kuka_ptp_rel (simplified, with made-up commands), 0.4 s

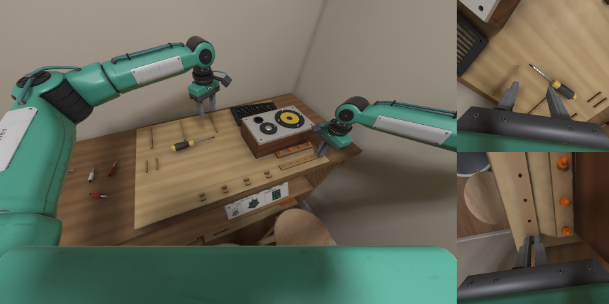R joints 98 66 -110 107 89 -77 -70, 540 -395 39, 0 0 -100, 94 34 0, 8. L joints 95 24 -88 83 94 -95 -69, 650 82 167, 0 0 -100, -78 63 0, 52. Torso joints 553. Base. Head 0 50. Camera 132 -2 539, 63 0 -77, 0 -100 0

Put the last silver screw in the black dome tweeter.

R: PTP_REL {A1 2.87, A2 -1.92, A3 2.93, A4 0.98, A5 2.84, A6 -4.77, A7 2.54}
R: GRIP(0.0)
L: PTP_REL {A1 -0.02, A2 0.06, A3 0.00, A4 -0.01, A5 0.00, A6 0.03, A7 -0.06}
